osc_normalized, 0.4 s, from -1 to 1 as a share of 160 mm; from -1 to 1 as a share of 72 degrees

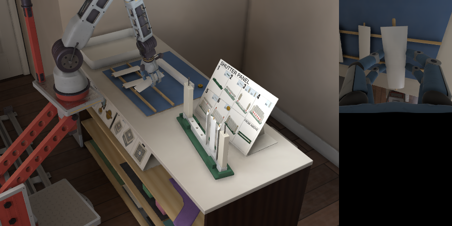R 654 -75 115, 20 16 -97, 3 -99 -16, 45, tips 19 -31 146, 18 30 147, -18 30 146, -18 -31 147. Base. Camera -586 -1760 1404, 51 63 -58, 78 -63 0

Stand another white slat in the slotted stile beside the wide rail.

[-0.089, -0.472, 0.110, 0.077, -0.181, 0.044, 0.52, 0.000, 0.000, 0.000, 0.000, 0.000, 0.000, 0.000, 0.000, 0.000, 0.000, 0.000, 0.000, 0.000, 0.000, 0.000]
